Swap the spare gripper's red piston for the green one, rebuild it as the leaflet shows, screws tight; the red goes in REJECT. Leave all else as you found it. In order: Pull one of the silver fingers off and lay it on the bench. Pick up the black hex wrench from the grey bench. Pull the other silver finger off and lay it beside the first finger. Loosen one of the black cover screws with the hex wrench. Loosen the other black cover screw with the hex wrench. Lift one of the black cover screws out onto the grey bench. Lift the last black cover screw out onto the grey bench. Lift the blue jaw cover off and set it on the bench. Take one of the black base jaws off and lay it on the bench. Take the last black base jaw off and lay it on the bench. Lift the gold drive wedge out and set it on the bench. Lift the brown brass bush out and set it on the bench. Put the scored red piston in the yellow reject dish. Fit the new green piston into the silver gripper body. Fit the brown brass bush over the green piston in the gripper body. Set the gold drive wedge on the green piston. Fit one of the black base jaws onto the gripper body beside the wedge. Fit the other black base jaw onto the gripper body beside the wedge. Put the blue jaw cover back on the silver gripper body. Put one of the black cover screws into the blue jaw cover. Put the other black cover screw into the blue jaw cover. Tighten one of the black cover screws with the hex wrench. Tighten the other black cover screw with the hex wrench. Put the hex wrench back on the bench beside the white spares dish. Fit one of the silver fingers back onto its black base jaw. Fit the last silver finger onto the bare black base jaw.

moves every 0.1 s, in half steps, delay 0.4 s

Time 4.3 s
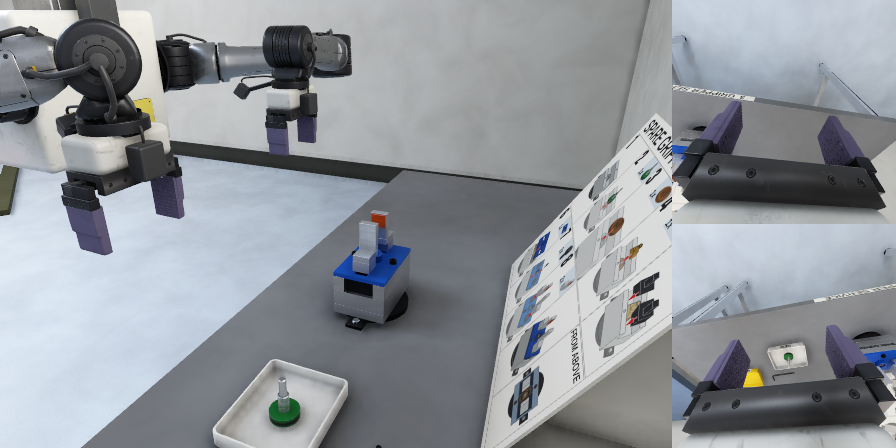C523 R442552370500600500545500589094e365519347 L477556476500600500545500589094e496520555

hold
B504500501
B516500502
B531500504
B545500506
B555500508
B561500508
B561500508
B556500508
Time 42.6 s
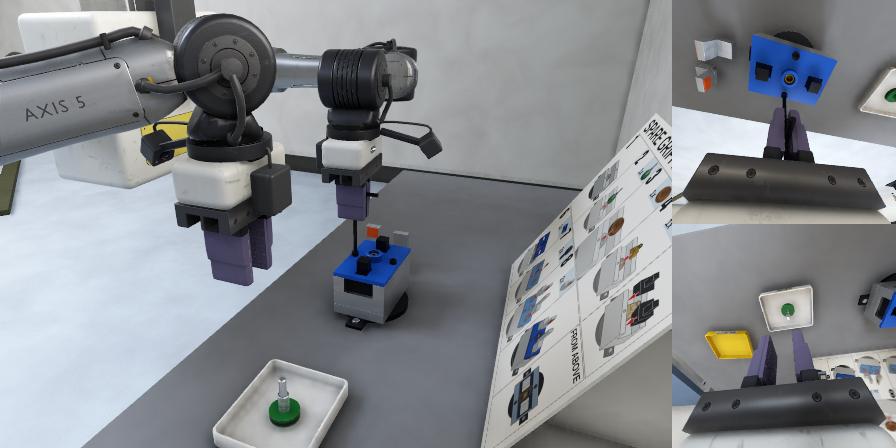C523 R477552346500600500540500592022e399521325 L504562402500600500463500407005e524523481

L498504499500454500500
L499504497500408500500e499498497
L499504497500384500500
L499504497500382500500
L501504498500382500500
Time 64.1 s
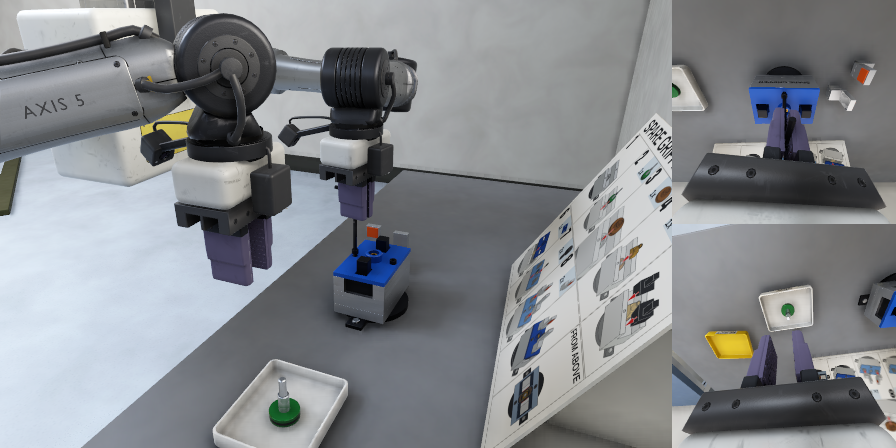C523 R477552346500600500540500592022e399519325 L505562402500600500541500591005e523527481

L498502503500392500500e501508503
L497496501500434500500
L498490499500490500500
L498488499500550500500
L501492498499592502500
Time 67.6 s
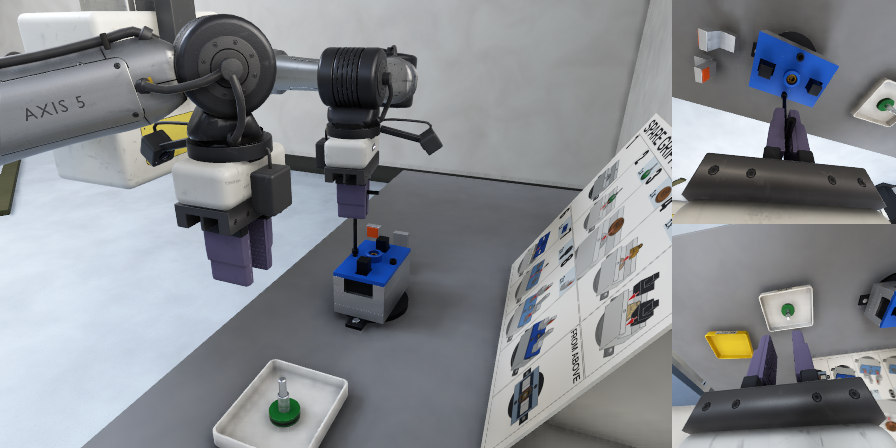C523 R477552346500600500540500592022e399520325 L504562402500600500483500401005e523525481

L501504498500382500500
L501504498500384500500e500500500
L500504500500384500500
L502504501500382500500
L502504501500382500500
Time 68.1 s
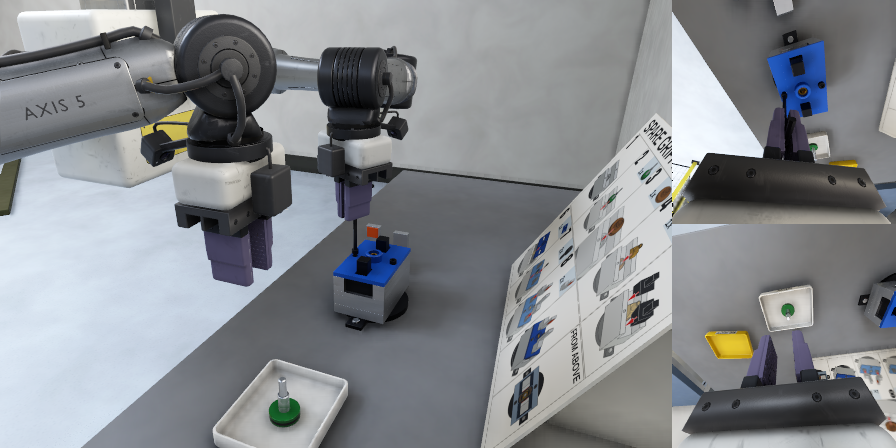C523 R477552346500600500540500592022e399520325 L504561402500600500569500427005e523526480

L502504501500384500500
L502504501500384500500
L502504501500382500500e501502503
L501504503500382500500
L501502503500384500500
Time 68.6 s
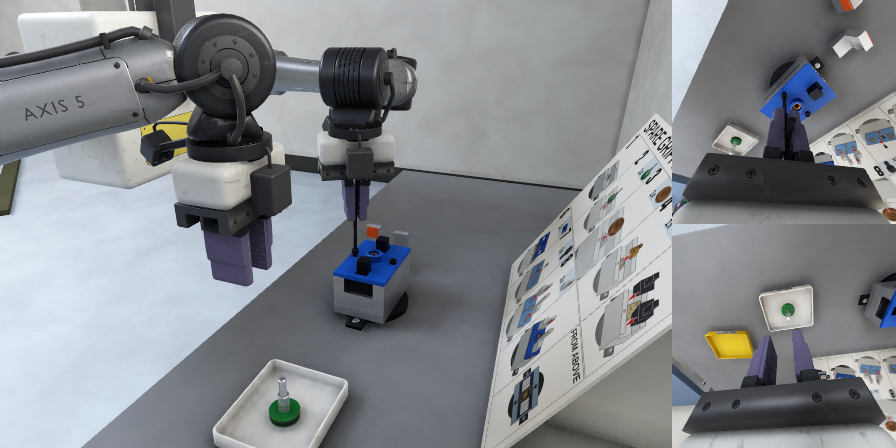C523 R477552346500600500540500592022e399521325 L505561401500600500595500532005e523527480

L501502503500384500500
L501502503500382500500
L499502502500384500500
L499502502498384499500e501508503
L498502503498392499500
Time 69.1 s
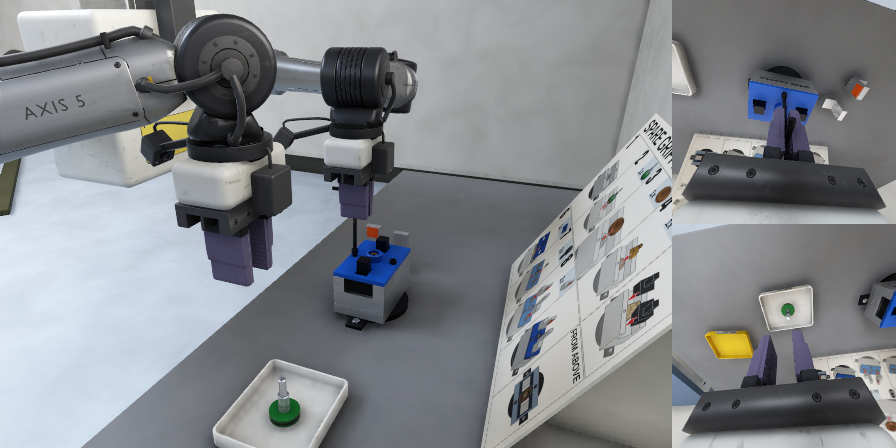C523 R477552346500600500540500592022e399520325 L505561402500600500531500595005e523528480

L499502502499430502500
L500502500499472502500
hold
hold
L498494499500506500500
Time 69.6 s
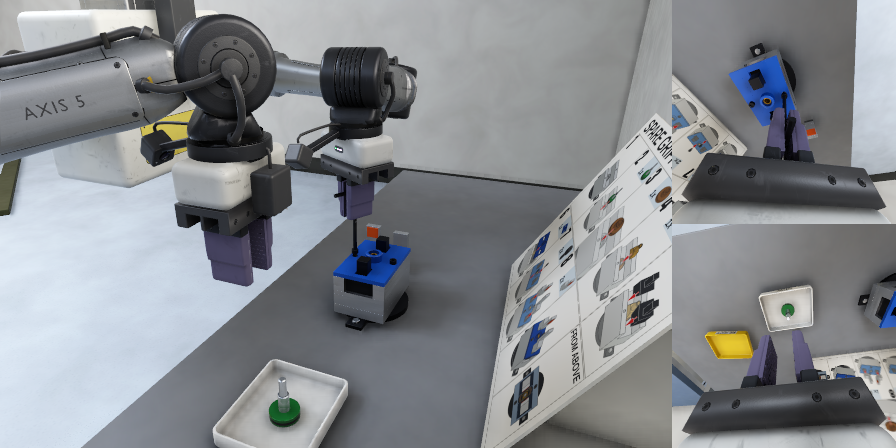C523 R477552346500600500540500592022e399520325 L505561402500600500438500578005e523530481

L500482500500514500500e501480498
L501470498500534500500e503454502
L506466497500556500500e503450499
L509474496500578500500e500468500
L509486496500594500500e499488497
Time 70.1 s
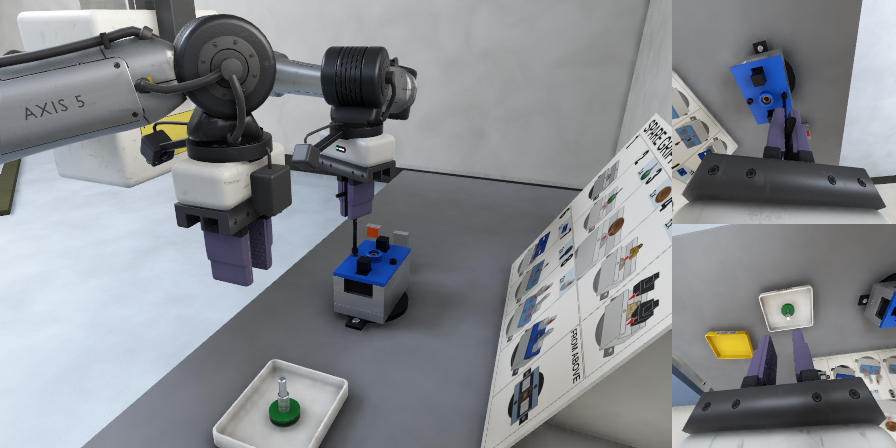C523 R477552346500600500540500592022e399520325 L505561402500600500436500577005e523531481

L509492496500604500500e499494497
L510496494500606500500e498494496
L510500494500606500500e499498495
L510498494500606500500e498494496
L510498494500608500500
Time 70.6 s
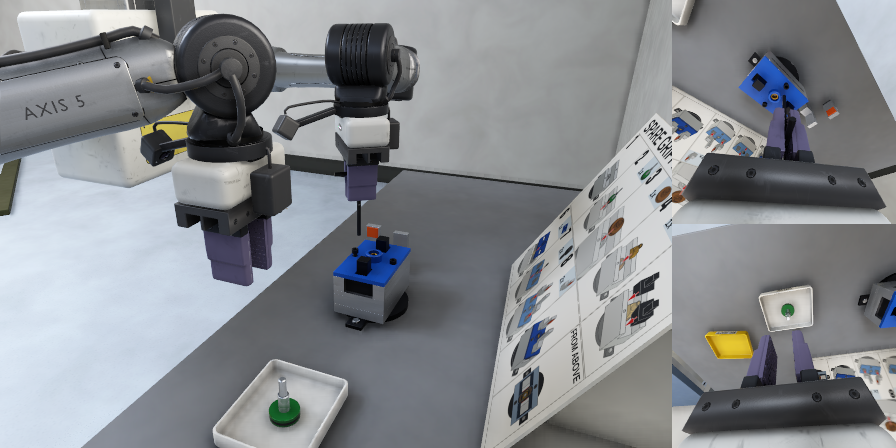C523 R477552346500600500540500592022e399520325 L507554401500600500503500600005e523522480

L511502493500608500500
L510500494500608500500
L510500494500610500500
L510498494500610500500
L510500494500608500500
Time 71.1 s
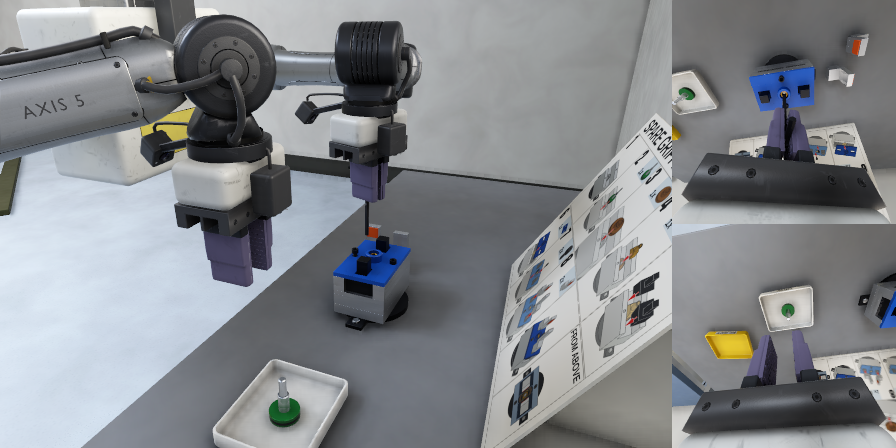C523 R477552346500600500540500592022e399520325 L510554400500600500583500555005e523521480

L510500494500608500500e498490496
L510500494500608500500
L510500494498606499500
L510504494498606499500
L510506494500604500500
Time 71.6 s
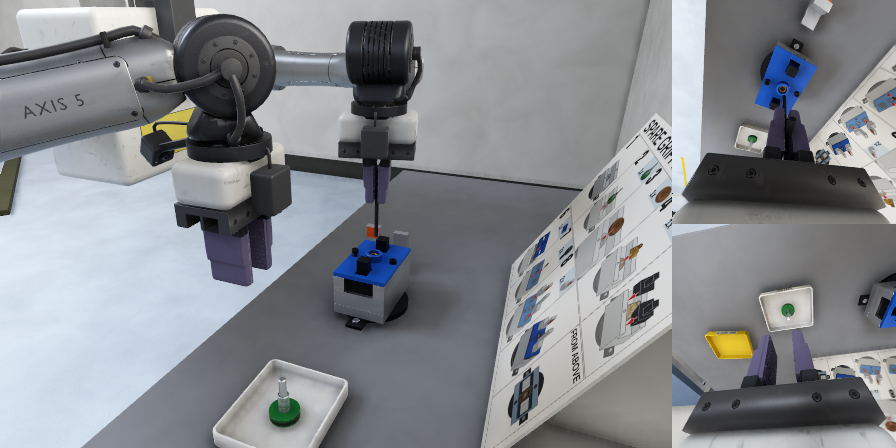C523 R477552346500600500540500592022e399520325 L512554399499600500596501471005e522522479

L510506494500602500500
L510506494500598500500e498498496
L509510496500592500500e499496495
L509514496500584500500
L506518497500570500500
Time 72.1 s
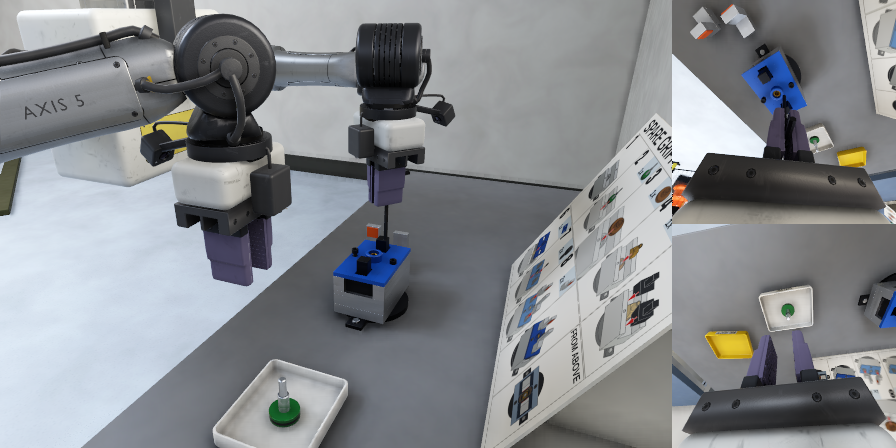C523 R477552346500600500540500592022e399520325 L515555397500600500533500406005e522521478

L504524498500544500500
L501520498498520499500
L500514500498506499500
L500506500500502500500
hold
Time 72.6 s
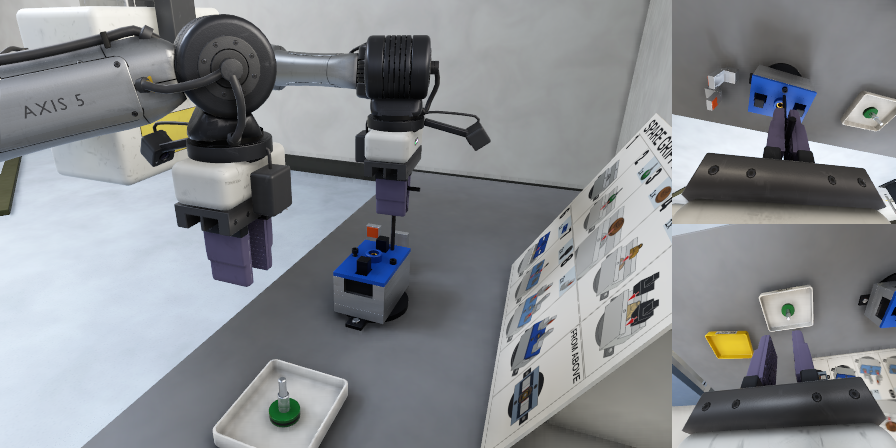C523 R477552346500600500540500592022e399519325 L517559396500600500459500409005e521522477

hold
hold
L502502501
L502508501500502500500
L500514500
L500510500500490500500
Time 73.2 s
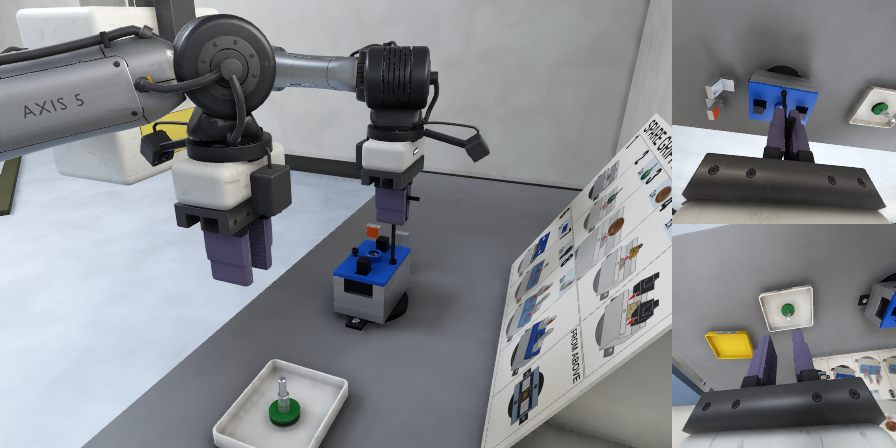C523 R477552346500600500540500592022e399519325 L517561396500600500456500410005e521524477

L500504500500476500500
L500502500500480500500
hold
hold
L498502499500454500500
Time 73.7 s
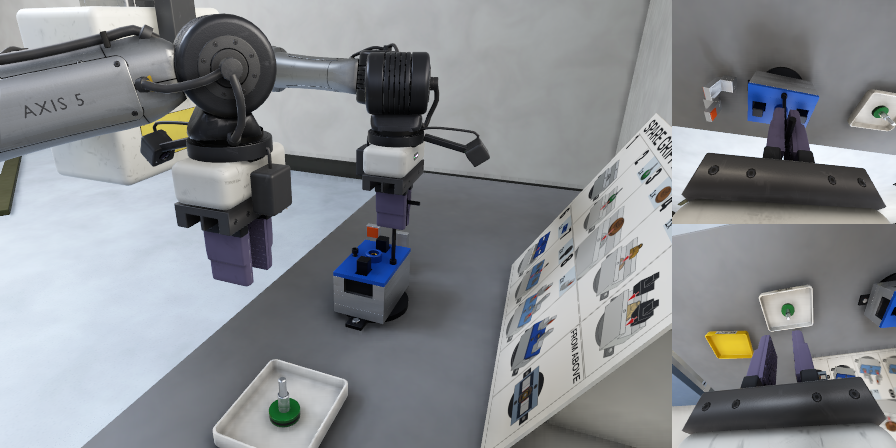C523 R477552346500600500540500592022e399519325 L517563396500600500463500407005e521525477

L498502499500410500500
L499502497500390500500e498502499
L499502497500388500500
L501502498500388500500
L501502498500386500500
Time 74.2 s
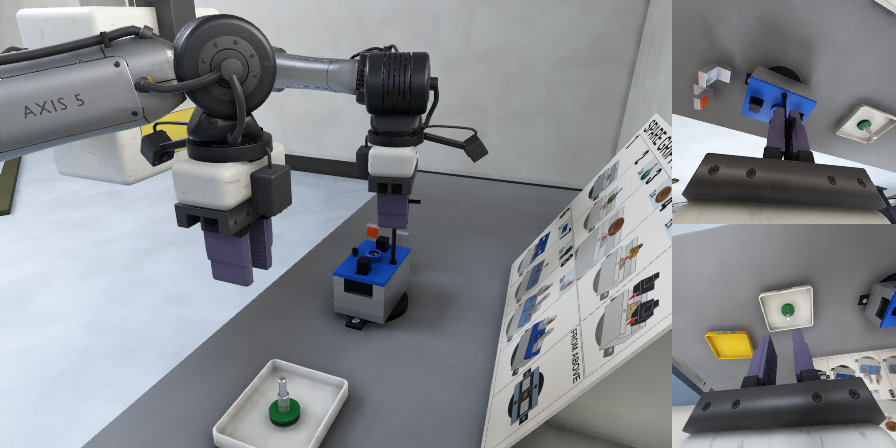C523 R477552346500600500540500592022e399519325 L517563396500600500486500401005e521525477

L501502498500386500500e498504499
L501502498500386500500
L501502498500388500500
L503502499500388500500
L502502501500388500500e500504500
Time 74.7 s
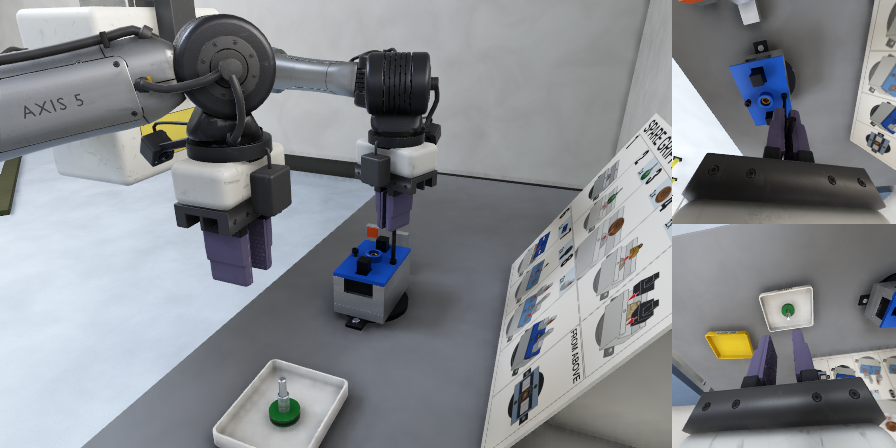C523 R477552346500600500540500592022e399520325 L517563395500600500581500442005e520526476

L502502501498388499500
L502502501498388499500
L502502501500388500500
L502502501500388500500e499510502
L501502503500388500500
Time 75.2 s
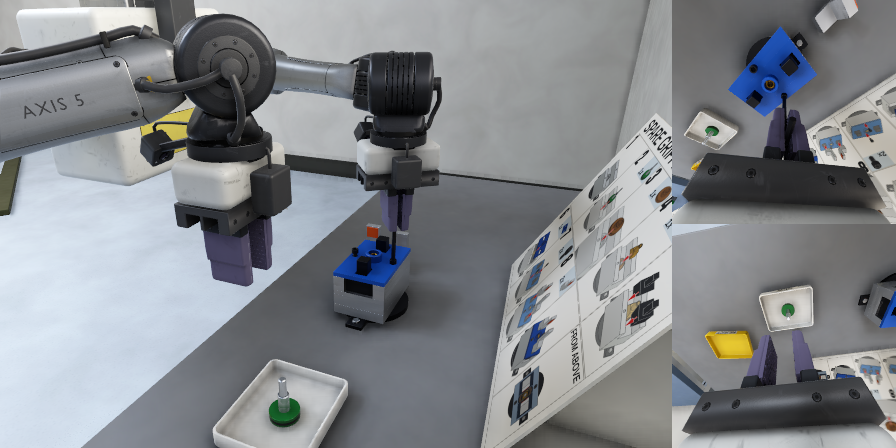C523 R477552346500600500540500592022e399520325 L518563395500600500593500537005e520528476

L501502503498388499500
L501502503500388500500e501506503
L499502502500388500500
L499502502500388500500
L499502502500388500500
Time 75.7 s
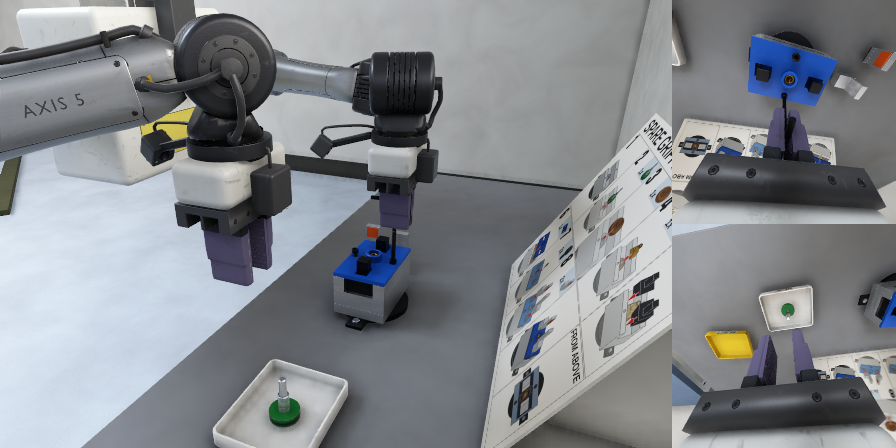C523 R477552346500600500540500592022e399520325 L518563396500600500519500598005e520530476

L499502502500396500500
L499494502500438500500e500500500
L500488500500492500500
L500488500500550500500
L501494498500592500500
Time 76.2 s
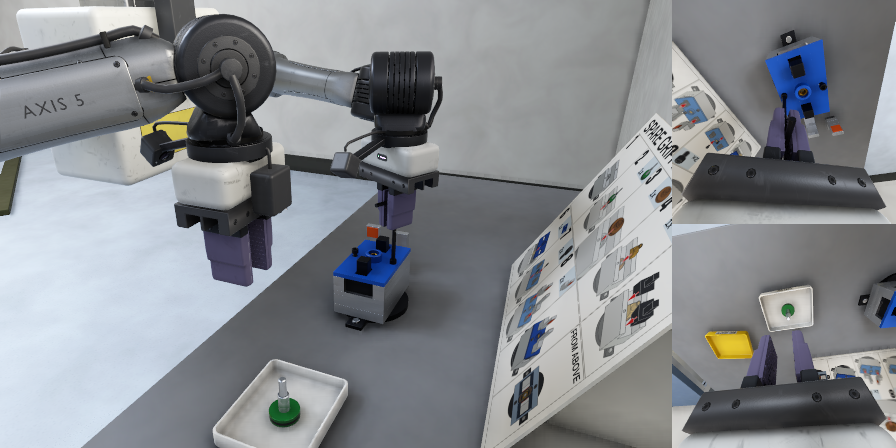C523 R477552346500600500540500592022e399519325 L518563396500600500435500576005e520532476

L501498498500612500500
L501500498500618500500e503482499
L499500497500618500500
L499500497500616500500
L499500497500616500500
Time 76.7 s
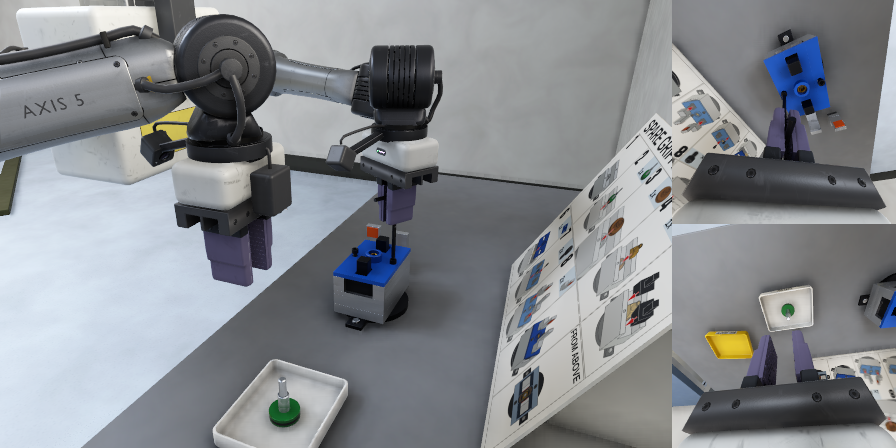C523 R476552346500600500540500592022e399519325 L518561396500600500467500594005e520531476

L499500497500618500500
L498500499500618500500
L497500498500618500500e501486498
L498500499500616500500
L498498499500616500500
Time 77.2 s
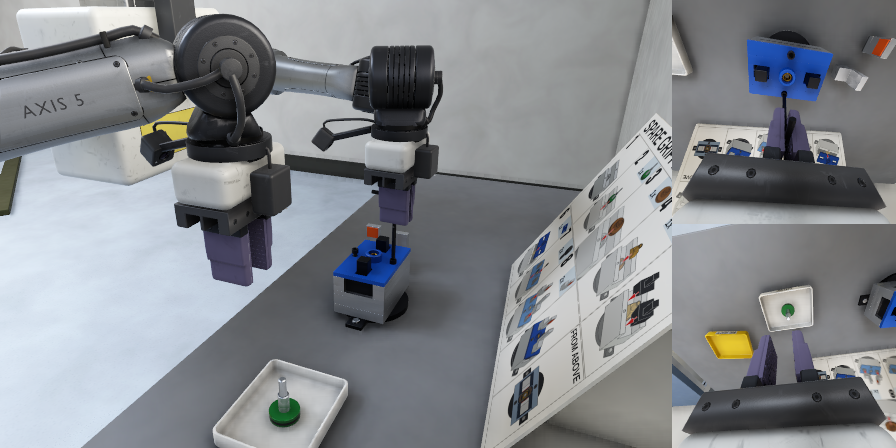C523 R476552346500600500540500592022e399519325 L518561395500600500565500576005e520528476

L497500501500616500500
L497500501500618500500
L499500502500618500500e502492501
L499500502500616500500
L499500502500616500500
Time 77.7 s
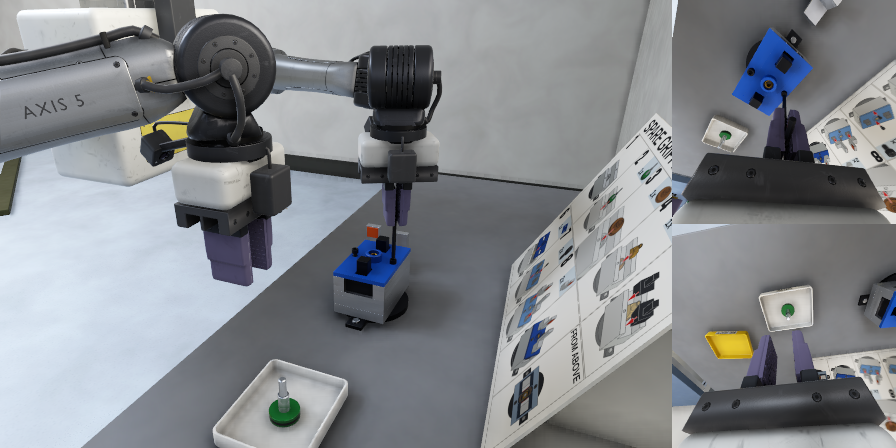C523 R477552346500600500540500592022e399520325 L517561395500600500598500482005e520526476

L499502502500616500500
L499500502500616500500e502490501
L499502502500610500500
L501506503500574500500
L502512501
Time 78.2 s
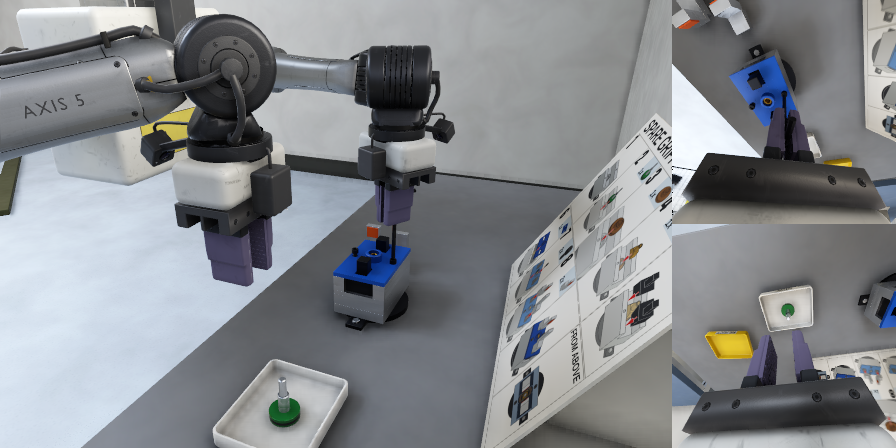C523 R477552346500600500540500592022e399520325 L517561395500600500534500406005e521525477

L500510500500494500500
L498506499500478500500
L498502499500482500500
L500502500500492500500
hold
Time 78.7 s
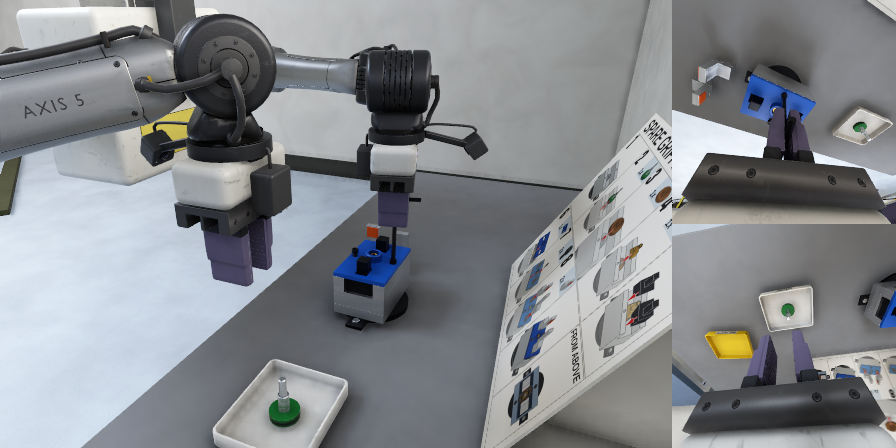C523 R477552346500600500540500592022e399520325 L517563396500600500482500402005e521525477

L500502500500498500500
hold
hold
L500502500500454500500
L499502497500408500500
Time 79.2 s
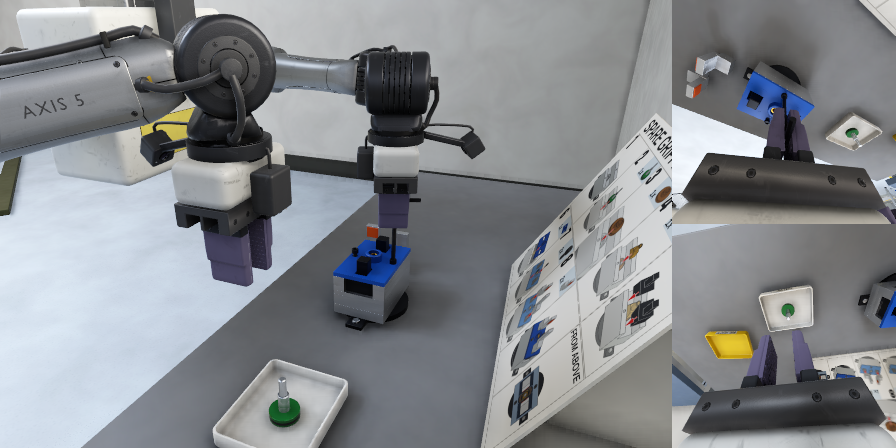C523 R477552346500600500540500592022e399520325 L517563396500600500492500400005e521525477

L499502497500386500500e498502499
L501502498500384500500
L501502498500384500500
L501502498500384500500
L501502498500384500500e499504502
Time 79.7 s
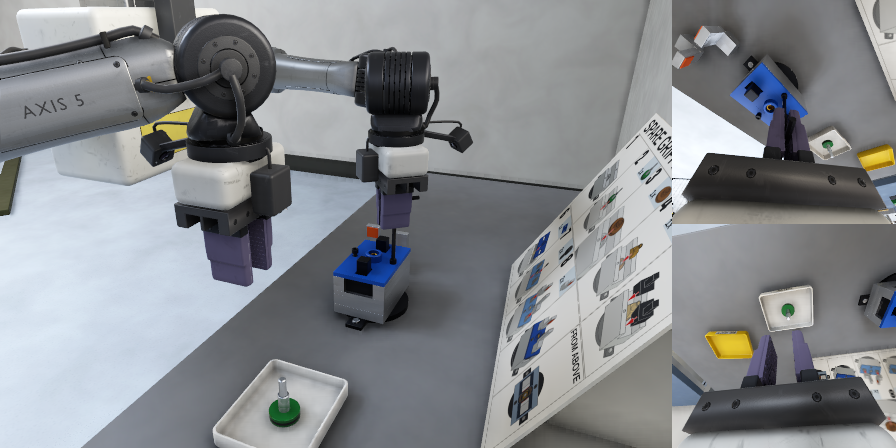C523 R477552346500600500540500592022e399520325 L517563395500600500532500405005e521526477

L503502499500384500500
L502502501500386500500
L502502501500386500500
L502502501500384500500
L502502501500384500500e500504500
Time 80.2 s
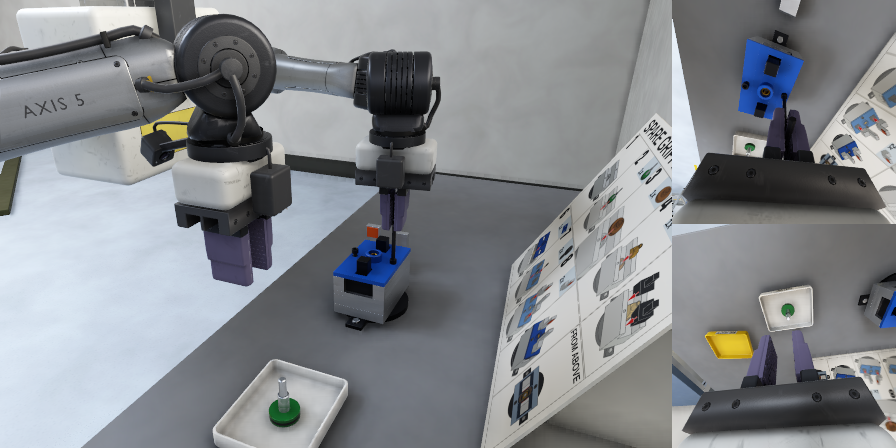C523 R477552346500600500540500592022e399519325 L517563395500600500598500480005e520527476

L501502503500384500500
L501502503500384500500
L501502503500384500500
L499502502500384500500
L499502502500386500500e499510502
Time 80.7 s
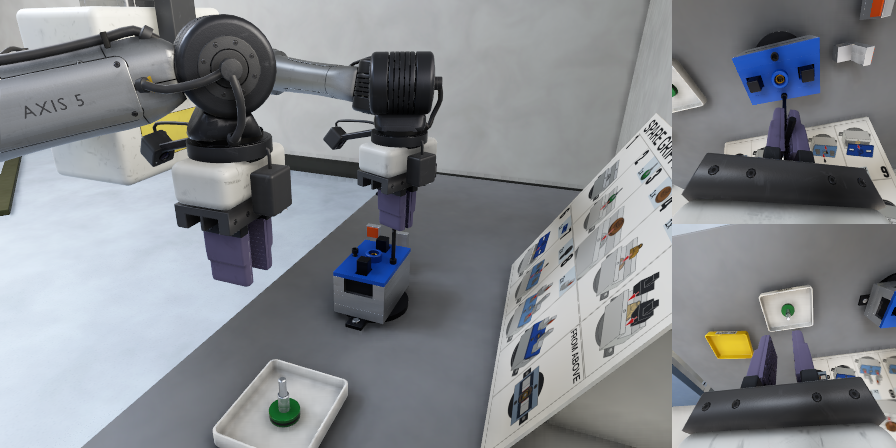C523 R477552346500600500540500592022e399520325 L518562395500600500560500580005e520529476

L499502502500386500500
L499502502500384500500
L499502502500392500500e499512502
L499494502500436500500
L499488502500490500500
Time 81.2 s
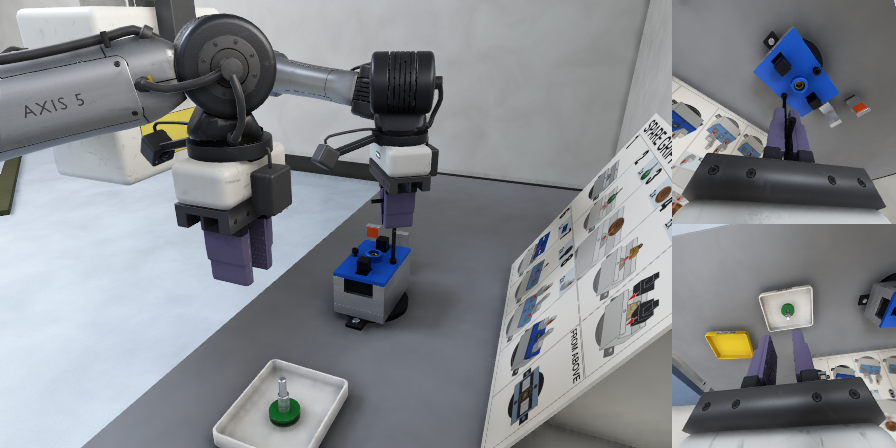C523 R477552346500600500540500592022e399519325 L518562396500600500462500592005e520532476

L500488500500550500500
L501494498500592500500
L502498497500612500500
L501500498500618500500e503482499
L499500497500616500500
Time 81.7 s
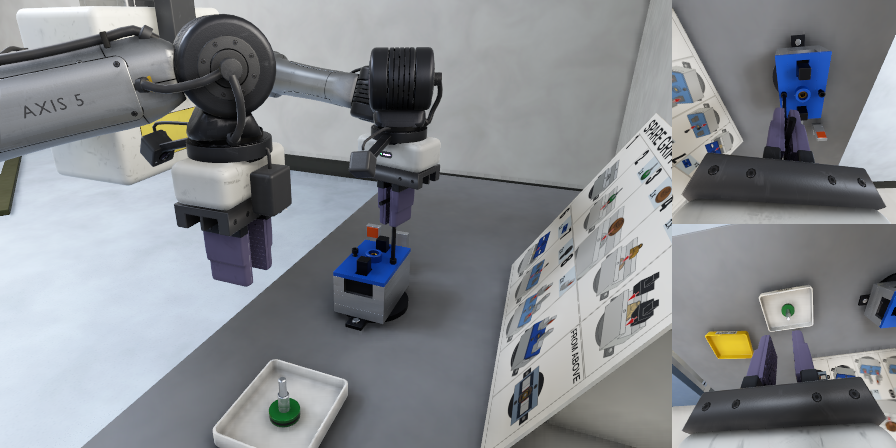C523 R477552346500600500540500592022e399519325 L518561396500600500427500568005e520533476

L499500497500616500500
L499500497500618500500
L499500497500618500500
L498500499500616500500e502488501
L498500499500618500500
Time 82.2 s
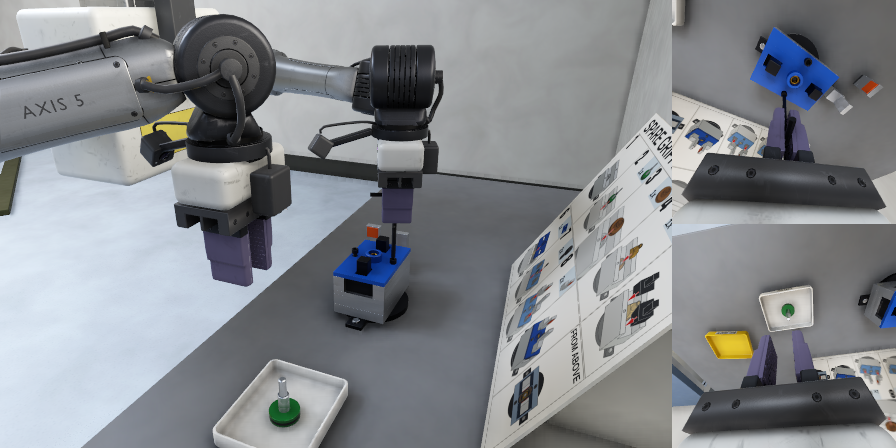C523 R477552346500600500540500592022e399520325 L518561396500600500518500598005e520529476

L498500499500618500500
L498500499500616500500
L497500501500616500500
L497500501500616500500e502488504
L497500501500616500500
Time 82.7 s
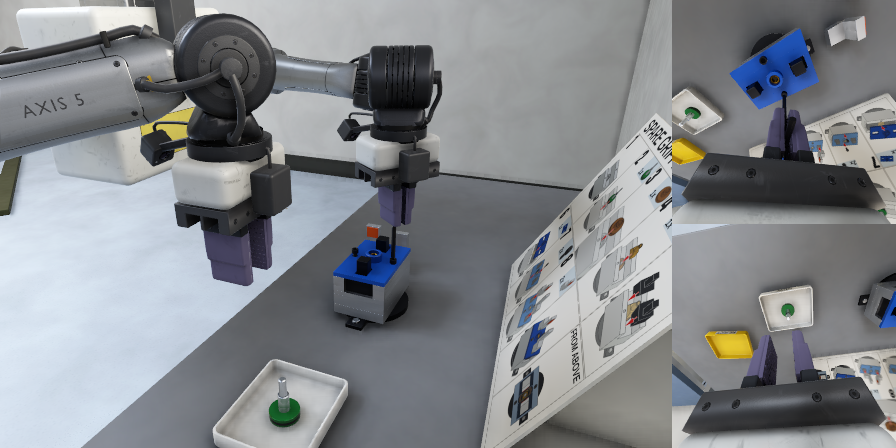C523 R477552346500600500540500592022e399519325 L518561395500600500594500533005e520527476

L499498502500618500500
L499500502500618500500
L499500502500618500500
L499500502500616500500
L501502503500610500500e503492506
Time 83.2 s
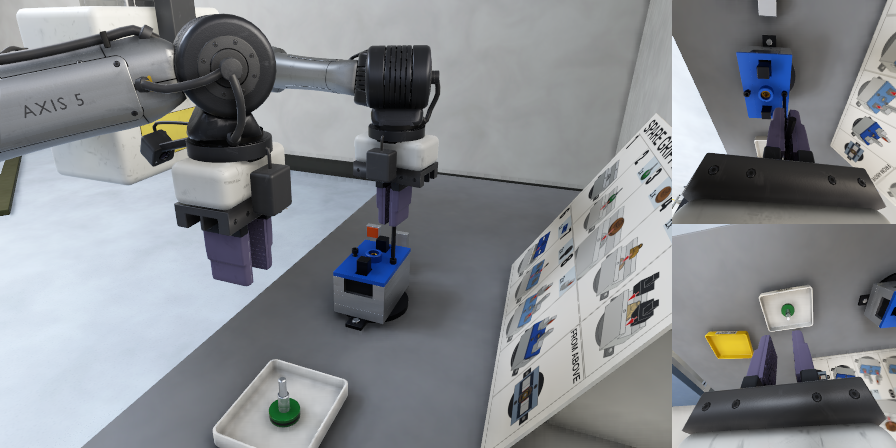C523 R477552346500600500540500592022e399519325 L517561395500600500569500428005e521525476

L501508503500574500500
L500512500
L500510500500494500500
L500504500500478500500
L500502500500480500500
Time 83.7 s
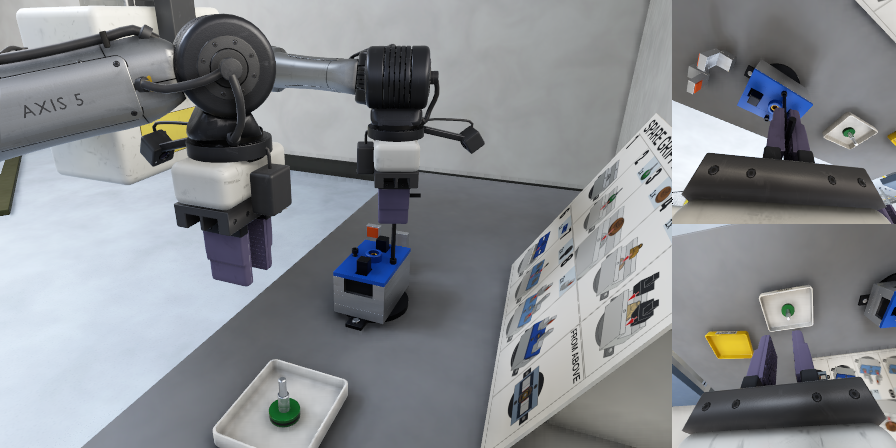C523 R477552346500600500540500592022e399519325 L517561396500600500483500401005e521524477

hold
hold
L500502500500454500500
L499502497500408500500
L499502497500386500500e498504499
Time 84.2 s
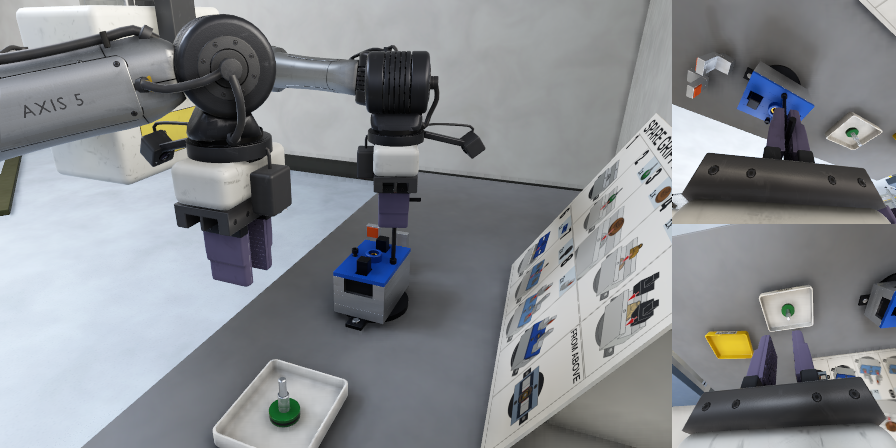C523 R477552346500600500540500592022e399519325 L517562396500600500492500400005e521525477

L501502498500384500500
L501502498500382500500
L501502498500382500500
L501502498500384500500e498504499
L503502499500384500500
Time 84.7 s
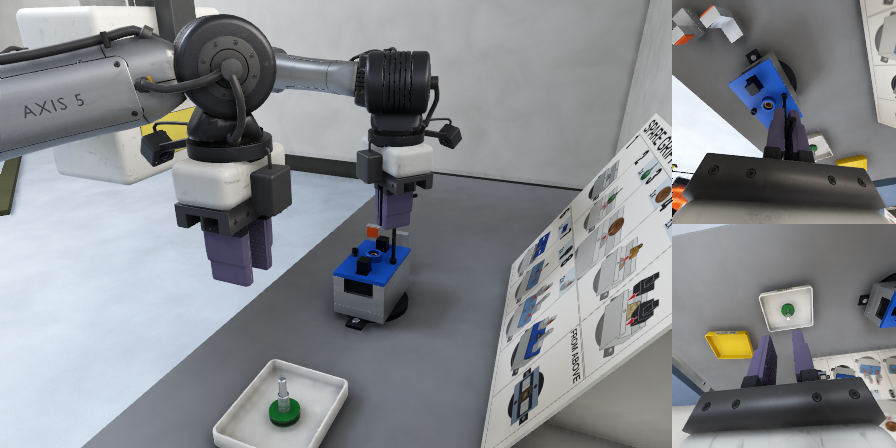C523 R477552346500600500540500592022e399520325 L517562395500600500559500419005e521526476

L502502501500384500500
L502502501500386500500
L502502501500384500500e500504500
L502502501500384500500
L502502501500384500500
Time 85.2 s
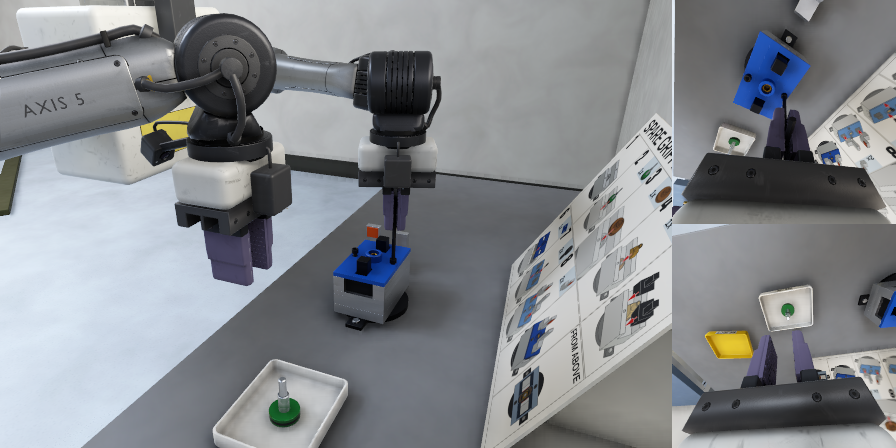C523 R477552346500600500540500592022e399519325 L518562395500600500600500500005e520527476

L501502503500386500500
L501502503500386500500
L501502503500384500500e500512504
L499502502500384500500
L499502502500384500500
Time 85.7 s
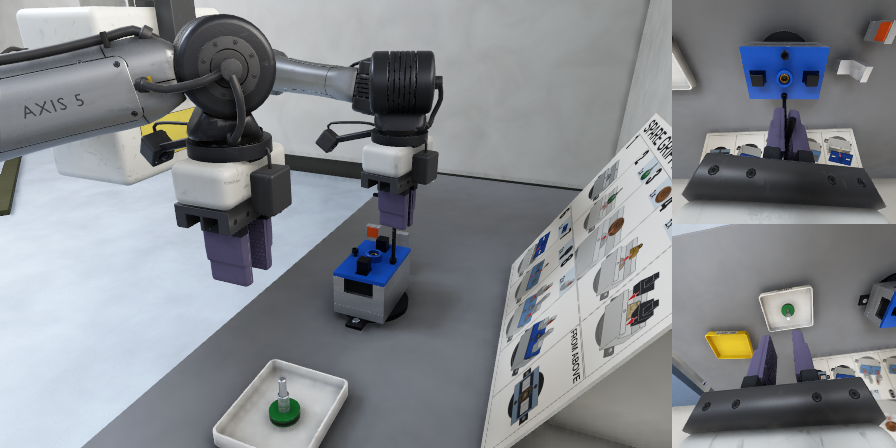C523 R477552346500600500540500592022e399519325 L518562395500600500542500591005e520530476

L499502502500384500500e499512502
L499502502500394500500
L499494502500436500500
L499488502500490500500
L500488500500550500500e507466504
